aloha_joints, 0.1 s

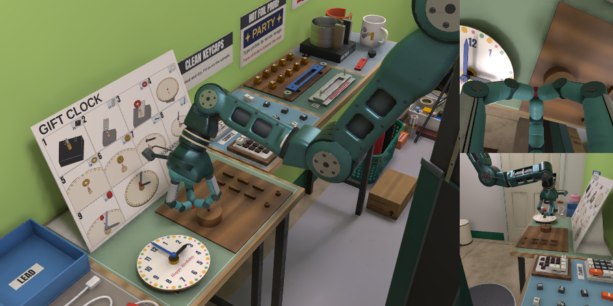R joints 60 18 84 39 -91 108, 352 -328 72, 0 0 -100, -96 -29 0, 6, tips 0 -12 137, 10 6 137, -10 5 137. Torso joints 815. Base. Camera 674 491 852, -36 -72 -59, -89 45 0
[1.039, 0.321, 1.463, 0.673, -1.587, 1.890, 0.04, 0.000, -0.012, 0.137, 0.010, 0.006, 0.137, -0.010, 0.005, 0.137, 0.815, 0.000, 0.000, 0.000]

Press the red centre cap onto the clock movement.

[0.912, 0.289, 1.505, 0.648, -1.518, 1.995, 0.00, 0.000, 0.001, 0.126, -0.008, -0.006, 0.120, 0.009, -0.005, 0.120, 0.815, 0.000, 0.000, 0.000]
